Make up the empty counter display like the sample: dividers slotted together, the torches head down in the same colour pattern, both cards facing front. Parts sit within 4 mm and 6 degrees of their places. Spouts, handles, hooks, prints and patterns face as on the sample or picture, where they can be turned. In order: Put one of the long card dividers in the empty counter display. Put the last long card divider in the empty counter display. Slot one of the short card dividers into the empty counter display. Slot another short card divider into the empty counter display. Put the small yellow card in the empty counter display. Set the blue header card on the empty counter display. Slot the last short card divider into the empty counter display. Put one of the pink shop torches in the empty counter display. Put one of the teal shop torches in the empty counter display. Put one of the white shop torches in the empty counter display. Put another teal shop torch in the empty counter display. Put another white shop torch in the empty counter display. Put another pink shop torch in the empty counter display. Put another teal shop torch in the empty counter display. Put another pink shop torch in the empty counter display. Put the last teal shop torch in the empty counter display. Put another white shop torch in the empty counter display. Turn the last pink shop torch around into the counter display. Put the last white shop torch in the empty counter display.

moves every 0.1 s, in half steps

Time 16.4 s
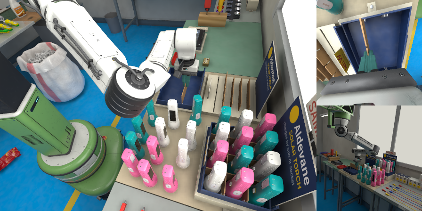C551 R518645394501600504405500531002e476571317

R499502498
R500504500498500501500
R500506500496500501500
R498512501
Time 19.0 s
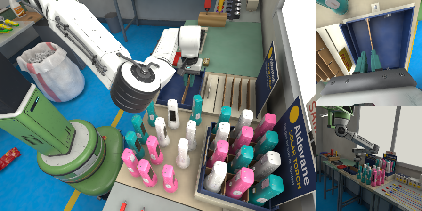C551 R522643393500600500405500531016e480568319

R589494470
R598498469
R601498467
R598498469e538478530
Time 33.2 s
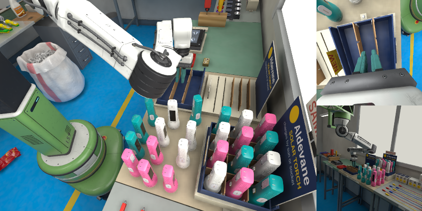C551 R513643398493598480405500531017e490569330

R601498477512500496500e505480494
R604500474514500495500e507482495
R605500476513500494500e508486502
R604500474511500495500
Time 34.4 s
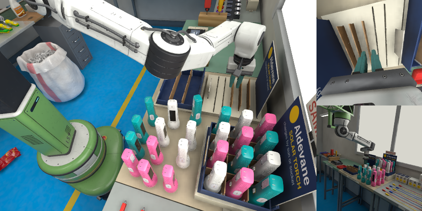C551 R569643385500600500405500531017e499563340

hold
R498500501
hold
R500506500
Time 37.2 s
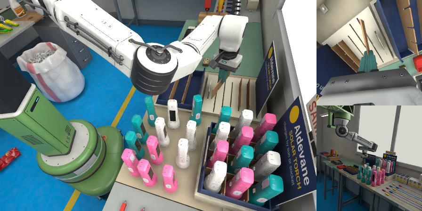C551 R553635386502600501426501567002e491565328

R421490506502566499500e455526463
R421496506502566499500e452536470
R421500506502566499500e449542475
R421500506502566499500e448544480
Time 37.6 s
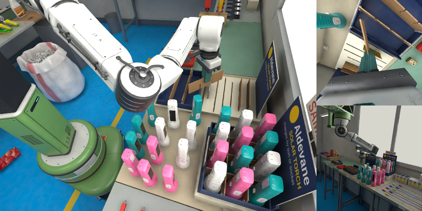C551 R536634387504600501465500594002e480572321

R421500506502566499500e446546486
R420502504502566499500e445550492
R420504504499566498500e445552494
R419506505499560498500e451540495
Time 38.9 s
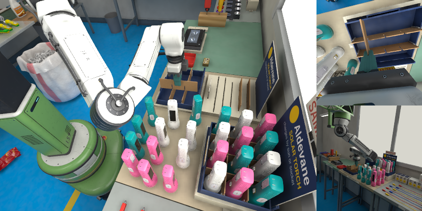C551 R508638389505600498531500595002e461585317

R500520500
R499522503
R500520500
R500516500
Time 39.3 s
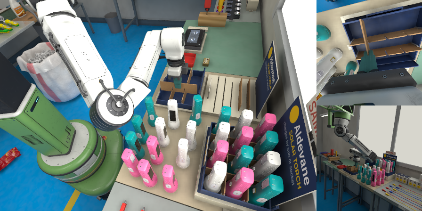C551 R508643389505600498530500595002e460587317

R500512500
R498508501
R498506501501500502500
R498504501
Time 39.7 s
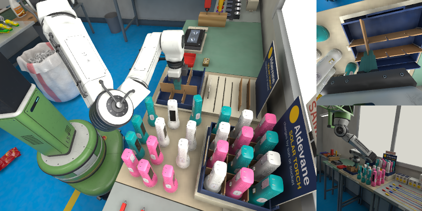C551 R508644389505600498530500595002e460587318

R498504501502500503500
R500506500501500504500
R500508500502500506500
R502512499
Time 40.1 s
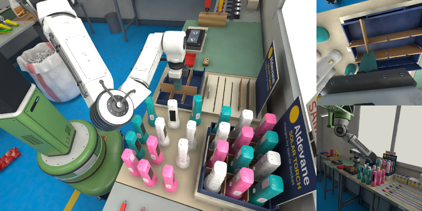C551 R508645389502600499530500595002e460588318

R502518499502500503500
R500526500501500504500
R500532500
R500534500
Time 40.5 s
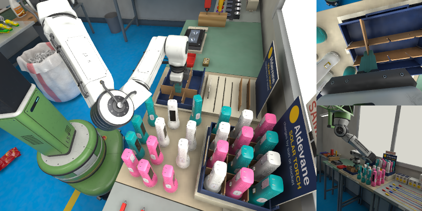C551 R508650389500600500531501595002e460589319

R500530500
R500518500
R500508500
hold
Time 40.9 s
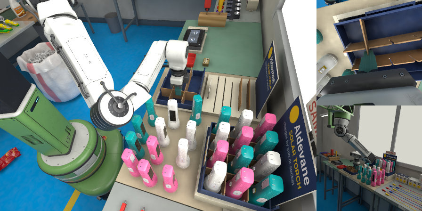C551 R508654389500600500530500595002e459590320

hold
R500502500500500500514
hold
hold
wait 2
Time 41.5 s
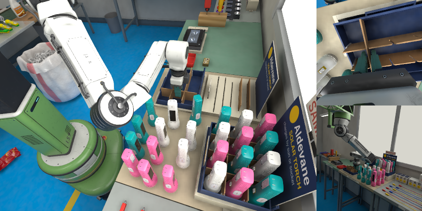C551 R508654389499600500530500595016e459590320

hold
R500490500
R500476500e507488493
R502462499e510482490
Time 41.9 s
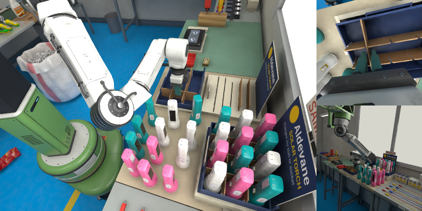C551 R508651389500600500530500595016e459589319

R504450499e513482491
R523452498500494500500e525478497
R555468496500482500500
R579486491500464500500
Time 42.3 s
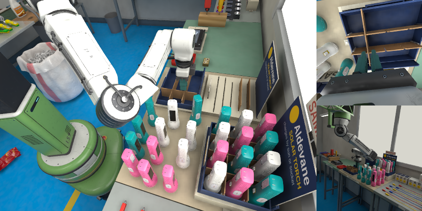C551 R516643388500600500522500598016e465584318

R586496491500446500500
R586498491500436500500
R586498491500432500500
R586498491500432500500e560448519
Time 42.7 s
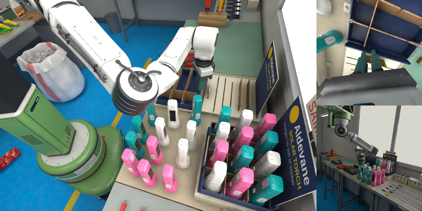C551 R533643386499600499481500598016e478575321

R586498491500432500500e558450523
R586498491502430499500e554456528
R586498491502430499500e547464533
R586498491499430498500e547466540
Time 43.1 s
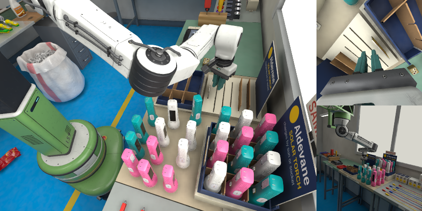C551 R553643384499600500431500572016e490565328

R586498491499430498500e546470546
R588498490499436498500e544478552
R588498490502444499500e544482560
R576500494502460499500e538486559
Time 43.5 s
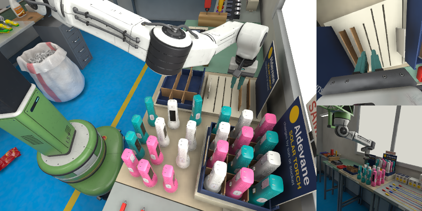C551 R572643383500600500407499536016e500560339

R553502495499480498500
R529502497
R512500496499498498500
R502500499
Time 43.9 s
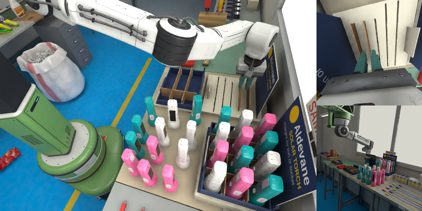C551 R578643382500600500405500531016e503559346

hold
hold
R499510498
R500522500
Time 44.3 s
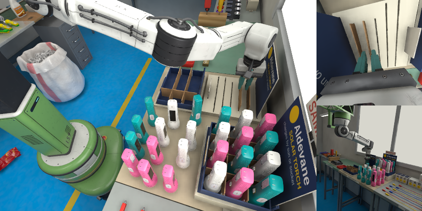C551 R578644382500600500405501531016e503560346

R498536501
R498544501
R500538500
R500524500500500500494
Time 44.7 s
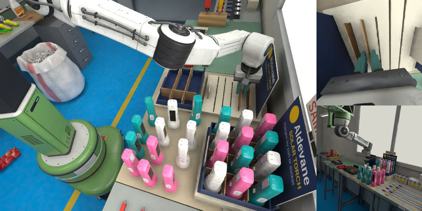C551 R578653382500600500405500531016e503565350

R499512498
R500508500
hold
hold
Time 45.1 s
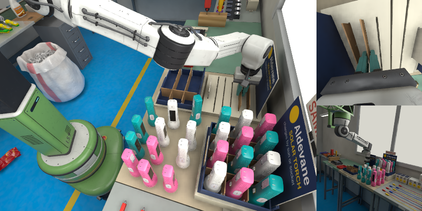C551 R578654382500600500405500531010e503566351

R498498501500500500497
hold
R500498500500500500497
hold
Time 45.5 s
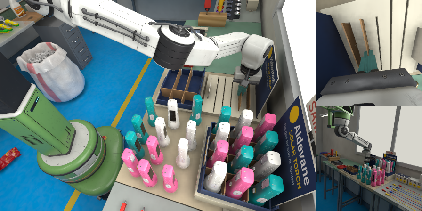C551 R578654382500600500405500531002e503566351

R500500500
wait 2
R500486500500500500504
R498472501
R496454501e500472476
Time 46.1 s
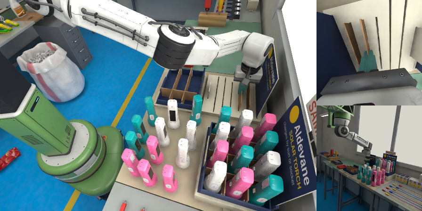C551 R578652382500600500405500531002e503564350

R488442504500504500500e498466465
R465434509503518501500e488468448
R442436518503534501500e476476437
R425452522503550501500e470490438
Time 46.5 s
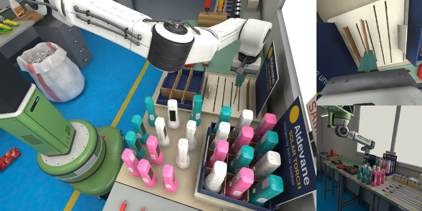C551 R571639384501600500410501543002e500558339

R419470527503562501500e466504448
R414484528503568501500
R414492528502568499500
R417498528502566499500
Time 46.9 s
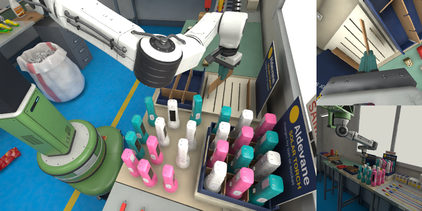C551 R553634390502600501439501579002e492561329

R417500528502568499500e464536476
R414500528502568499500e465538481
R414500528502568499500e465544488
R416502526502568499500e467548494
